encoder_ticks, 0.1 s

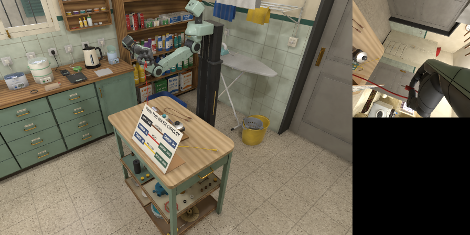R joints -8 67 82 89 -107 -106, 637 325 490, 35 86 -37, -92 39 6, 0, tips 18 42 129, 25 65 132, 8 55 75, -14 52 67. Torso joints 566. Base. Camera 1125 1675 1077, -38 -72 -58, -88 47 -1
1955,2808,2979,3061,827,839,0,18,42,129,25,65,132,8,55,75,-14,52,67,566,0,0,2048

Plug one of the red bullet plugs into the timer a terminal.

1956,2808,2979,3061,827,839,1,20,51,126,27,54,125,8,55,76,-14,52,67,566,0,0,2048
